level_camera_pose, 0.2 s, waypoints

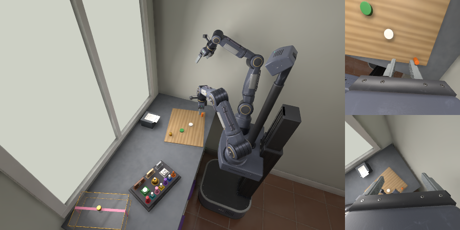R 229 657 1291, -30 88 36, 77 0 64, 105. L 237 1047 1125, 0 100 -1, 11 1 99, 37. Base. Camera 1169, 0 70 72, 100 0 0
R557664573470588536577500564105 L559762531500600499511501599037 B500500500

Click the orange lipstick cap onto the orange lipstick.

L565766542500600500512500599037
